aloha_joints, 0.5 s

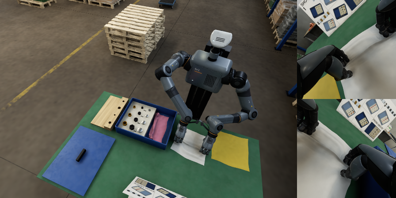R joints 101 29 -114 95 -121 48 -79, 510 29 858, -6 0 -100, 99 9 -6, 26, tips 17 25 124, 25 68 125, 6 68 124, -14 68 121. L joints 4 43 -33 123 11 -77 53, 496 202 859, -6 -1 -100, -99 -9 6, 28, tips 17 -26 124, 26 -74 125, 6 -66 124, -15 -68 121. Torso joints 683. Base. Camera 1148 79 1985, -58 -31 -76, -51 86 3
[0.077, 0.744, -0.576, 2.150, 0.197, -1.349, 0.928, 0.29, 0.017, -0.026, 0.124, 0.026, -0.074, 0.125, 0.006, -0.066, 0.124, -0.015, -0.068, 0.121, 1.760, 0.512, -1.991, 1.655, -2.109, 0.841, -1.380, 0.27, 0.017, 0.025, 0.124, 0.025, 0.068, 0.125, 0.006, 0.068, 0.124, -0.014, 0.068, 0.121, 0.683, 0.000, 0.000, 0.000]

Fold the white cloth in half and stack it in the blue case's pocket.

[0.059, 0.749, -0.580, 2.164, 0.196, -1.355, 0.928, 0.25, 0.017, -0.026, 0.124, 0.025, -0.063, 0.124, 0.006, -0.068, 0.125, -0.015, -0.068, 0.121, 1.759, 0.510, -1.992, 1.674, -2.111, 0.850, -1.368, 0.24, 0.017, 0.025, 0.124, 0.025, 0.062, 0.124, 0.006, 0.068, 0.124, -0.015, 0.068, 0.121, 0.683, 0.000, 0.000, 0.000]
